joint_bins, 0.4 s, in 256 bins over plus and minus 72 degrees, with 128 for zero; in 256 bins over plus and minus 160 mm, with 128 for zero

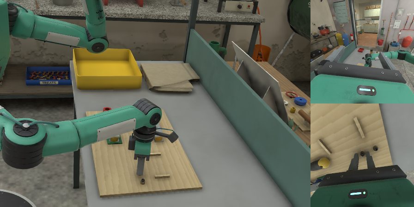R joints 78 25 -82 72 -101 89 42, 704 -139 874, 0 0 -100, 10 -100 0, 24. L joints 68 33 -13 127 -112 77 11, 522 143 1378, 68 -73 -7, -73 -65 -22, 110. Torso joints 614. Camera 788 -1147 1665, -5 88 -48, 99 12 11

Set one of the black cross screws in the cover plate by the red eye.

128 128 128 129 127 128 128 0 128 128 128 128 128 128 128 255 128
